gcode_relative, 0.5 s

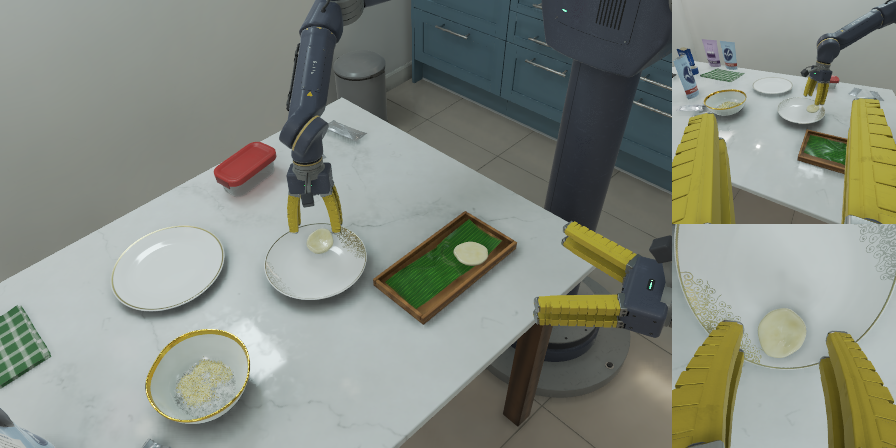R 718 -188 70, 10 11 -99, 74 -67 0, 75. L 646 354 332, 39 -92 -7, -91 -40 13, 110. Camera 1169 663 986, -37 -62 -69, -80 59 -10

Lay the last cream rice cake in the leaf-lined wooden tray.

T1 G91 G1 X-2.5 Y-3.8 Z-17.2 A-14.7 B12.8 C-1.3 S74.6
T2 G91 G1 X0.1 Y0.0 Z0.0
